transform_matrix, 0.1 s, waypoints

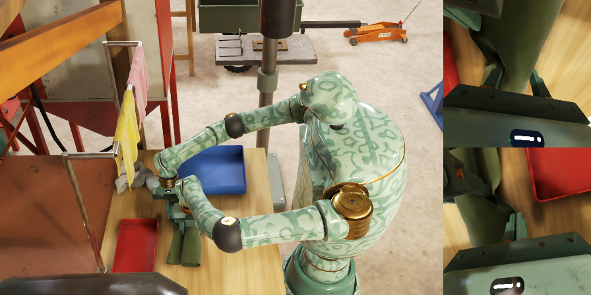R 578 -36 18, -1 37 -93, 100 0 -1, 2. L 497 32 16, -1 0 -100, -100 0 1, 54. Base. Camera 403 972 1235, -1 -75 -66, -100 1 0
right matrix: -0.001 1.000 -0.006 0.578 0.931 0.003 0.366 -0.036 0.366 -0.005 -0.931 0.018; gripper: 0.002
left matrix: 0.004 -1.000 -0.007 0.497 -1.000 -0.004 -0.005 0.032 0.005 0.007 -1.000 0.016; gripper: 0.054
base: 0.000 0.000 0.000

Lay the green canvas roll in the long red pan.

right matrix: -0.001 1.000 -0.006 0.578 0.935 0.003 0.355 -0.036 0.355 -0.005 -0.935 0.017; gripper: 0.000
left matrix: -0.003 -1.000 -0.013 0.497 -1.000 0.003 -0.007 0.032 0.007 0.013 -1.000 0.015; gripper: 0.049
